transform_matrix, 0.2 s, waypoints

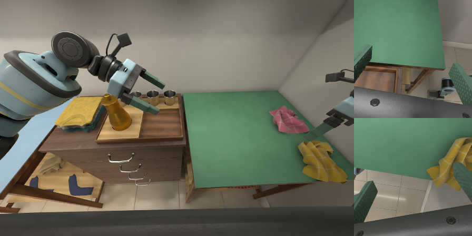R 400 -458 207, -1 1 -100, 43 -90 -1, 109. L 476 51 283, -7 -82 -57, -100 8 0, 110. Base. Camera 191 -2 509, 66 -1 -75, -2 -100 0
right matrix: 0.903 0.430 -0.008 0.400 0.430 -0.903 0.006 -0.458 -0.004 -0.008 -1.000 0.207; gripper: 0.109
left matrix: -0.045 -0.997 -0.071 0.476 -0.573 0.083 -0.815 0.051 0.818 0.004 -0.575 0.283; gripper: 0.110
base: 0.000 0.000 0.000

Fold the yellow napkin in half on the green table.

right matrix: 0.903 0.431 -0.008 0.400 0.431 -0.903 0.005 -0.457 -0.005 -0.008 -1.000 0.207
left matrix: -0.045 -0.997 -0.069 0.477 -0.573 0.083 -0.816 0.051 0.819 0.003 -0.574 0.283
base: -0.021 -0.029 -0.055
